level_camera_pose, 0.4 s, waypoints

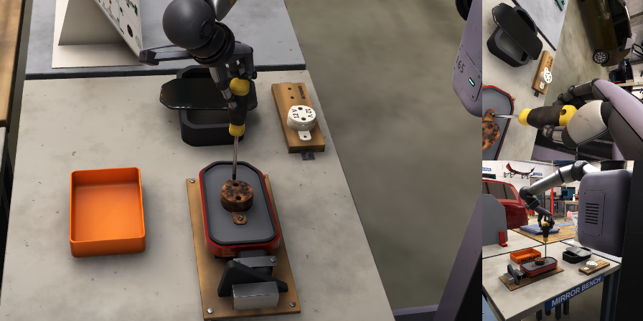R 36 729 965, 29 95 -13, 37 2 93, 26, tips 12 18 104, 20 56 105, 6 57 105, -8 36 46. Base. Camera 969, 4 67 74, 100 -6 0
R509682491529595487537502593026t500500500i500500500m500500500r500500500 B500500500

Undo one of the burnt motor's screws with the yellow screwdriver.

R510682492502595468600501508011t503527491i498486496m499487495
